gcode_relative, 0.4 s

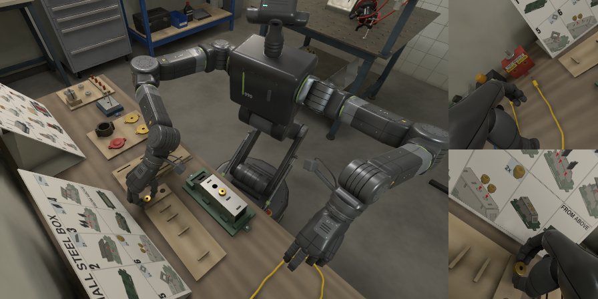R 632 -64 883, 1 0 -100, 98 -20 0, 23, tips 15 28 124, 24 66 125, 7 66 125, -10 40 66, -21 39 59. L 537 394 1003, 0 0 -100, -99 15 0, 66, tips 15 -6 124, 24 -87 126, 6 -88 125, -10 -40 66, -21 -40 59. Base. Camera 837 361 1598, -55 -37 -75, -60 80 4

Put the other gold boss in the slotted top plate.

T1 G91 G1 X0.0 Y0.0 Z0.0 A0.0 B0.0 C0.0 S4.8
T1 M100 (thumb) 0.1 0.5 0.1
T1 M100 (index) 0.0 -4.7 0.0
T1 M100 (middle) 0.0 -0.9 0.4
T2 G91 G1 X0.0 Y0.0 Z0.0 A0.0 B0.0 C0.0 S66.0
